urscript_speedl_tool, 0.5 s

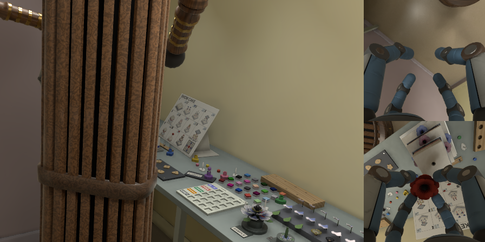R -160 339 1998, 1 100 -1, 64 1 77, 50, tips 0 -34 179, 35 0 178, 0 35 179, -34 0 179. L -535 363 1721, 0 100 0, 56 0 -83, 60, tips 0 40 179, 40 0 179, 0 -40 179, -39 0 179. Base. Camera 709, 3 25 97, 99 -10 0

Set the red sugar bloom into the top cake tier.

speedl(in_tool([0.062, -0.007, -0.016, 0.00, 0.00, 0.00]), a=5) # right
rq_move(209) # right
set_thumb([0.000, 0.000, 0.000]) # right
set_index([0.000, 0.000, 0.000]) # right
set_middle([0.000, 0.000, 0.000]) # right
set_ring([0.000, 0.000, 0.000]) # right
speedl(in_tool([0.000, 0.000, 0.000, 0.00, 0.00, 0.00]), a=5) # left
rq_move(176) # left
set_thumb([0.000, 0.000, 0.000]) # left
set_index([0.000, 0.000, 0.000]) # left
set_middle([0.000, 0.000, 0.000]) # left
set_ring([0.000, 0.000, 0.000]) # left
set_base([0.000, 0.000, 0.000])
